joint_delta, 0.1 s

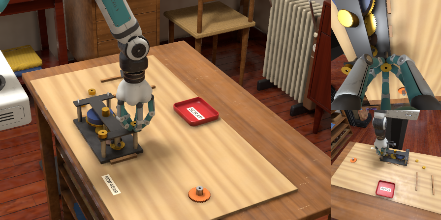R joints 3 31 125 0 24 59, 474 -23 867, 0 0 -100, 48 -88 0, 19, tips 0 -18 146, 17 -7 147, 10 14 146, -11 14 146, -16 -5 146. Torso joints 724. Base. Camera -70 -1248 1748, 39 75 -53, 89 -46 1

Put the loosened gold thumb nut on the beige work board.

R502498501509501224485t500521487i469511477m482474478r520475478l530509478 B500500500
